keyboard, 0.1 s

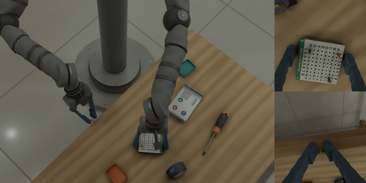R -137 1452 574, 29 92 -27, 68 1 74, 13. L 101 1437 462, -1 98 -18, -100 0 7, 106. Camera 1460, 3 90 43, 100 -3 0

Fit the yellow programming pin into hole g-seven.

R> f1 w1
